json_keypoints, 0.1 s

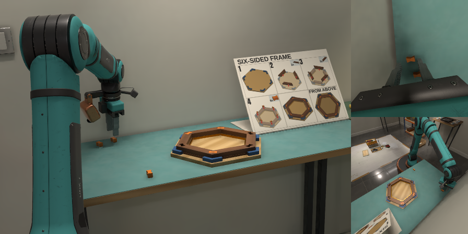R 812 -67 47, 13 7 -99, -87 -46 -15, 42. Camera -580 -197 455, 96 -7 -26, -9 -99 -6
{"arm": {"points": [796.5, -76.1, 166.0, 839.3, -53.0, 52.1, 785.6, -81.5, 42.8]}}

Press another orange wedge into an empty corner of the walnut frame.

{"arm": {"points": [796.3, -76.6, 165.5, 839.3, -53.3, 51.6, 785.7, -81.8, 42.2]}}
